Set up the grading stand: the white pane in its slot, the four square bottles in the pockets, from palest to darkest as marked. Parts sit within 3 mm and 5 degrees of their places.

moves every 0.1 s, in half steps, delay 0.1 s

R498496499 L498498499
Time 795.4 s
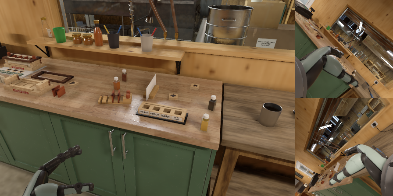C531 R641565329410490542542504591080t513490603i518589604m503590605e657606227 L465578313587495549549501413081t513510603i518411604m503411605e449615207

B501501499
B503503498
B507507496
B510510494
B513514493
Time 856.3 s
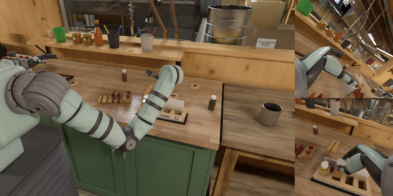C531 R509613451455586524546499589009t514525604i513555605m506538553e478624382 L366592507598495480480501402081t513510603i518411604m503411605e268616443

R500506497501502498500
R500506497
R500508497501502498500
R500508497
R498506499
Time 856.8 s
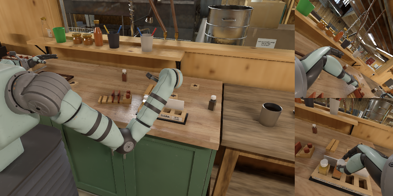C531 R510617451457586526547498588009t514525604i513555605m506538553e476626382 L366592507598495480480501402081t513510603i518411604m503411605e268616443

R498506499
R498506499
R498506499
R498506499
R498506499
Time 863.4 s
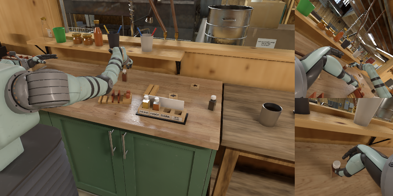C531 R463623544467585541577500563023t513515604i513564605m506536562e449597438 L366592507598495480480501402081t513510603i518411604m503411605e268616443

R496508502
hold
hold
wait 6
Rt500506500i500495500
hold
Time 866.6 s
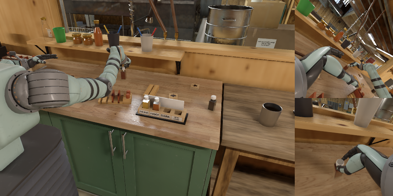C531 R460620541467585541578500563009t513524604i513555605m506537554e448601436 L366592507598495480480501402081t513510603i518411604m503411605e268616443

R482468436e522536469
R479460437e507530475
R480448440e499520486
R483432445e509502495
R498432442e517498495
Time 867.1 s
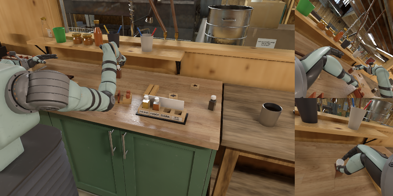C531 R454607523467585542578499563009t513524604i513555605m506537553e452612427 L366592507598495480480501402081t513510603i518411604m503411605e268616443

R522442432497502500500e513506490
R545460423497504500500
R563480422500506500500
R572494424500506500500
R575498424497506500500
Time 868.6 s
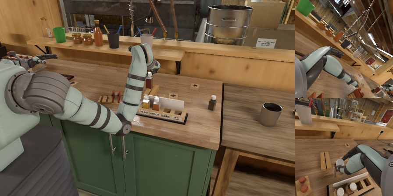C531 R503597465474585546587500550009t513524604i513555605m506537553e471622400 L366592507598495480480501402081t513510603i518411604m503411605e268616443

R568506429500506500500e519502464
R562520437500506500500e507510467
R546538453500506500500e492518468
R527552470498504499500e477526474
R511554483e471528482
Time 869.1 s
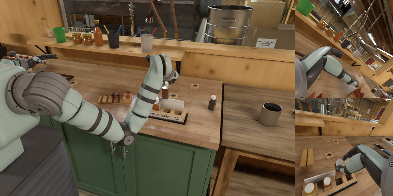C531 R521603448476584548590500544009t513524604i513555605m506537553e475625389 L366592507598495480480501402081t513510603i518411604m503411605e268616443

R502542494
R498524499
R498508499
hold
hold
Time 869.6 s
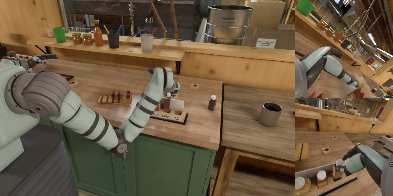C531 R523613446477585548590500544009t513524604i513555605m506537553e470629386 L366592507598495480480501402081t513510603i518411604m503411605e268616443

hold
hold
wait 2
R496496499
hold
R497496500
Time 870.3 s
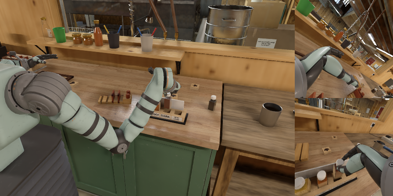C531 R522613446477585548590500543009t513524604i513555605m506537553e470629386 L366592507598495480480501402081t513510603i518411604m503411605e268616443

hold
hold
hold
R500500497502494501500
R501506496502490501500
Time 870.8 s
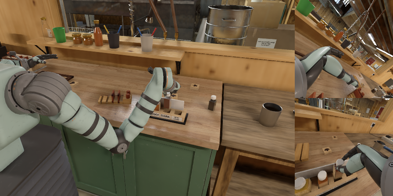C531 R522613446477585547590500543009t513524604i513555605m506537553e470629386 L366592507598495480480501402081t513510603i518411604m503411605e268616443

R501508496500488500500
R501506496501488498500
R500506497503492500500
R500508497502496501500
R498508499
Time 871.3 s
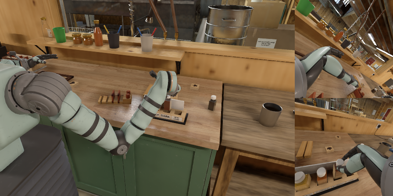C531 R522616446472584546585499552009t513524604i513555605m506537553e470630384 L366592507598495480480501402081t513510603i518411604m503411605e268616443

R498506499
R498506499
R498506499
R498506499
R498508499
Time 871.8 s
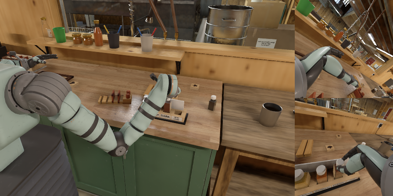C531 R522619446472584546585500553009t513524604i513555605m506537553e469631384 L366592507598495480480501402081t513510603i518411604m503411605e268616443

R498508499
R500506497
R500506497
R498508499
R498506499
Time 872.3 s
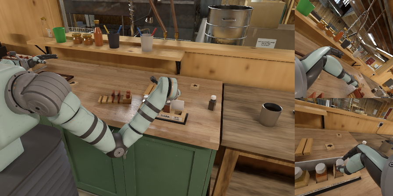C531 R523622446472584546585500553009t513524604i513555605m506537553e467632383 L366592507598495480480501402081t513510603i518411604m503411605e268616443

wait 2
R498498499
hold
R498500499t500508498i501493498
Rt500502500i500498500
R498498499t500499500i500501500
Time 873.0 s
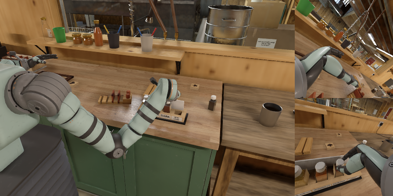C531 R522623446472584546585500553009t513524604i513555605m506537553e467632383 L366592507598495480480501402081t513510603i518411604m503411605e268616443

Rt500499500i500501500
Rt500498500i500502500
Rt500498500i500502500
Rt500497500i500503500
Ri500502500
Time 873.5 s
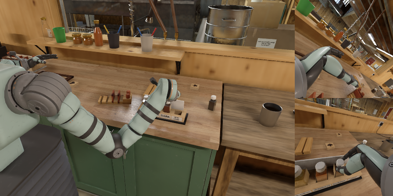C531 R522623446472584546585500553013t513522605i512557605m506537553e467632383 L366592507598495480480501402081t513510603i518411604m503411605e268616443

Ri500501500
Rt500499500m500499504
Rm500499506
Rt500499500i500501500m500499506
Rm499500505
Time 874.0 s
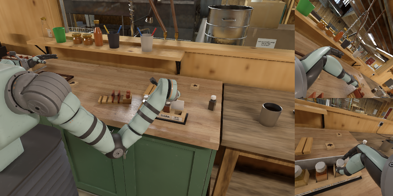C531 R522623446472584546585500553016t512519604i512559605m506536557e467632383 L366592507598495480480501402081t513510603i518411604m503411605e268616443

Rm499500504
Rm500500502
R498492499m500500502
R498476499e510492510
R501456498e520484514
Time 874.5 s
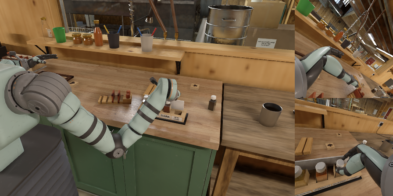C531 R522622446472584546585500553017t512519604i512560605m505536562e467632383 L366592507598495480480501402081t513510603i518411604m503411605e268616443

R507436498498502499500e534472515
R517424498498506499500t500496500i500503500e544462518
R545436498500514500500i500504500e545458521
R571458498500522500500i500503500
R588486500500528500500
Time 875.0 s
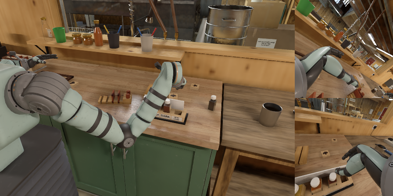C531 R532606446476585548590500544022t512516604i512564605m505536563e479622388 L366592507598495480480501402081t513510603i518411604m503411605e268616443

R595506500500532500500
R598516500500534497500
R598518500500534497500
R598518500500532497500
R597518499500532497500
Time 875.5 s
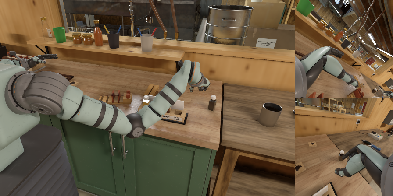C531 R557609447489585552598502519022t512515604i512564605m505536563e485614390 L366592507598495480480501402081t513510603i518411604m503411605e268616443

R588516500500530497500
R575514499499528494500
R555510499499522494500
R534504499500514497500
R515500497
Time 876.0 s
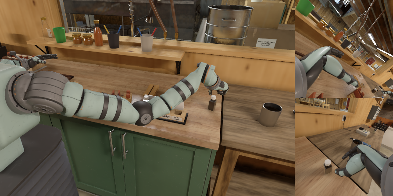C531 R579614447502585552600501495022t512515604i512564605m505536563e492601393 L367592507598495480480501402081t513510603i518411604m503411605e268616443

hold
hold
hold
R497506513501504498500
R498516527500506500500
R499522536500506500500
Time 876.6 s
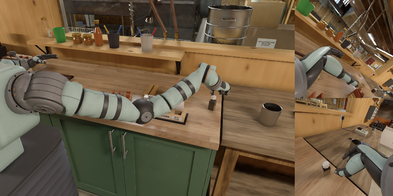C531 R580615448504585553600500493022t512515604i512564605m505536563e492601394 L366592506598495480480501402081t513510603i518411604m503411605e268616443

R501526540501508498500
R499530536500508500500
R500528528
R501524521
R500518513
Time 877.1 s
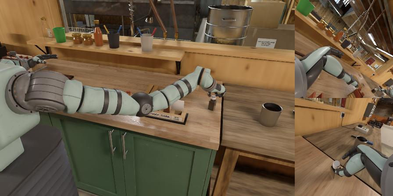C531 R581623458506585552599501487022t512515604i512564605m505536563e491597400 L366592507598495480480501402081t513510603i518411604m503411605e268616443

hold
R498498499
hold
R497496497
hold
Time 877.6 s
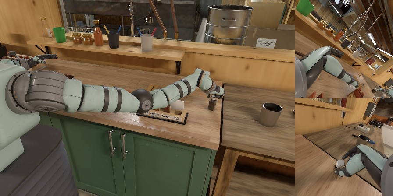C531 R581626460507585552599500487022t512515604i512564605m505536563e491595402 L366592507598495480480501402081t513510603i518411604m503411605e268616443

hold
Rt500504500i500497500
Rt500506500i500495500
Ri500495500
Rt500505500i500495500
Rt500504500i500495500
Rt500504500i500495500
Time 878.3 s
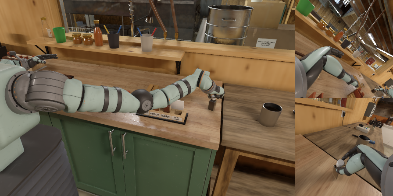C531 R581626460507585552599500487014t512520604i513559605m505536563e491595401 L366592507598495480480501402081t513510603i518411604m503411605e268616443

Rt500504500i500495500
Rt500501500i500499500
Rt501505499i501495499m500500499
Rt501509497i501491497m500500497
Rt501512496i502489496
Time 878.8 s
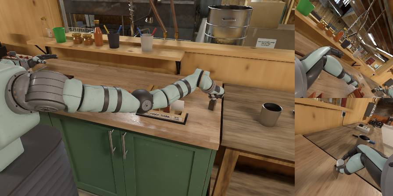C531 R581626460507585552599500487010t513523605i513556606m505536562e491595401 L366592507598495480480501402081t513510603i518411604m503411605e268616443

Rt501511497m500500497
Rt501512497i502489497m500500497
hold
Rm500500497
hold
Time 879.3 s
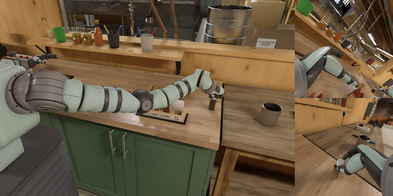C531 R581626460506585552599500487009t512524604i513555605m505536558e491595401 L366592507598495480480501402081t513510603i518411604m503411605e268616443

hold
Rt502511497m500500498
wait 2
R497478497m500501498
R495462496
R494450498
R496442499
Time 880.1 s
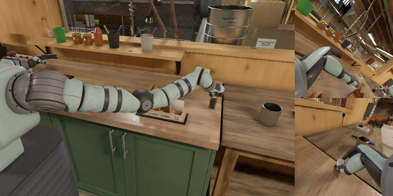C531 R581623460507585552599500487009t512524604i513555605m505537553e492595401 L367592507598495480480501402081t513510603i518411604m503411605e268616443

R494428498
R487416494500498500500
R469416488500492500500
R450426480500488500500
R429450470500482500500
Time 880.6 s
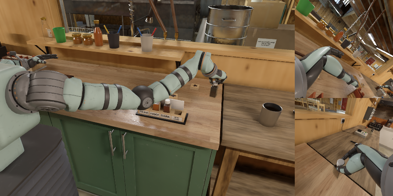C531 R578604459505585552599500490009t512524604i513555605m505537553e492593403 L367592507598495480480501402081t513510603i518411604m503411605e268616443

R414474466500478500500
R409488462500478500500
R408496461499476502500
R408500461499476502500t503511497e463550498
R411502464499476502500e463544501
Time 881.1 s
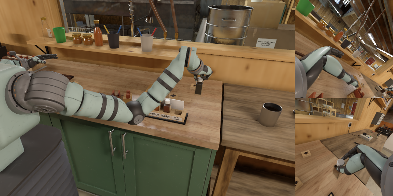C531 R555597450497585553600499508009t512524604i513555605m505537553e483610402 L366592507598495480480501402081t513510603i518411604m503411605e268616443

R418516467497478503500e460542501
R432534473497482503500
R456550482499486502500
R476558488
R489548494500496503500
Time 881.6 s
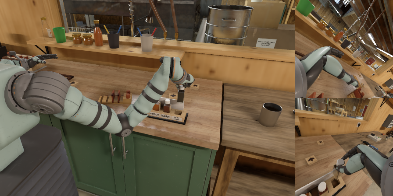C531 R536604442488585551597498525009t513524604i513555605m505537553e472623399 L366592507598495480480501402081t513510603i518411604m503411605e268616443

R497534497
R498516499
R498502499499500502500
hold
hold
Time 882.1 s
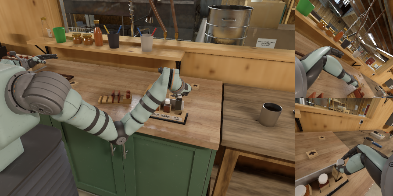C531 R535613442486585550596500527009t513524604i513555605m505537553e469627395 L366592507598495480480501402081t513510603i518411604m503411605e268616443

hold
hold
hold
R498498499
hold
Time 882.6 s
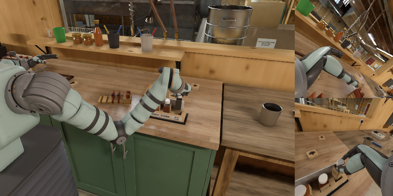C531 R535613442486585550596500527009t513524604i513555605m505537553e469627395 L366592507598495480480501402081t513510603i518411604m503411605e268616443

R500496497
hold
hold
R498496499501502498500
R498500499501506498500
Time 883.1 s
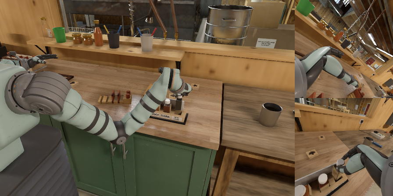C531 R535613442486585550596500527009t513524604i513555605m505537553e469627395 L366592507598495480480501402081t513510603i518411604m503411605e268616443

R498506496501510498500
R498508493501512498500
R498508493501512498500
R498506496501508498500
R498506499500504497500
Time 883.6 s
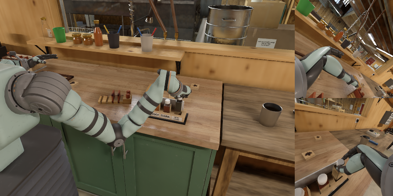C531 R535615441492585552598499518009t513524604i513555605m505537553e466629394 L366592507598495480480501402081t513510603i518411604m503411605e268616443

R498508499
R500508497
R498508499
R497508497
R497506497
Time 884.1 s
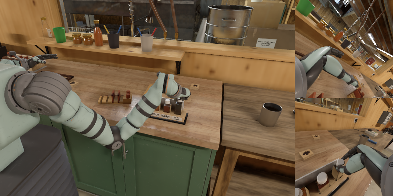C531 R535618441494585552599497516009t514524604i513555605m505537553e464631392 L366592507598495480480501402081t513510603i518411604m503411605e268616443

R500506497
R500506497
R500506497
R498506499
R498508499
